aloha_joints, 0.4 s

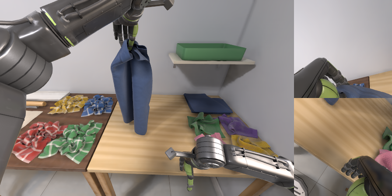R joints 61 48 -70 134 57 -98 79, 338 -144 820, -34 1 -94, 94 0 -34, 70, tips 15 4 124, 21 90 125, 4 89 125, -13 89 122, -28 92 108. L joints 124 9 -85 58 57 -96 64, 623 94 1260, 34 16 -93, -85 -38 -37, 2, tips 12 -30 123, 21 -47 124, 7 -48 126, -12 -47 122, -28 -89 109. Torso joints 336. Base. Head 2 32. Camera 113 2 1326, 85 3 -53, 4 -100 0
[2.163, 0.152, -1.483, 1.020, 0.992, -1.674, 1.117, 0.02, 0.012, -0.030, 0.123, 0.021, -0.047, 0.124, 0.007, -0.048, 0.126, -0.012, -0.047, 0.122, -0.028, -0.089, 0.109, 1.059, 0.837, -1.229, 2.345, 0.989, -1.706, 1.380, 0.73, 0.015, 0.004, 0.124, 0.021, 0.090, 0.125, 0.004, 0.089, 0.125, -0.013, 0.089, 0.122, -0.028, 0.092, 0.108, 0.336, 0.000, 0.000, 0.000, 0.036, 0.557]

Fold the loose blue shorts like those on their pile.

[2.172, 0.161, -1.479, 1.043, 0.994, -1.688, 1.126, 0.00, 0.018, -0.056, 0.114, 0.019, -0.031, 0.116, 0.005, -0.038, 0.120, -0.012, -0.047, 0.122, -0.027, -0.089, 0.110, 1.058, 0.841, -1.228, 2.361, 0.991, -1.712, 1.391, 0.73, 0.015, 0.004, 0.124, 0.021, 0.089, 0.125, 0.004, 0.089, 0.125, -0.013, 0.089, 0.122, -0.028, 0.092, 0.108, 0.336, -0.055, 0.000, 0.000, 0.036, 0.557]
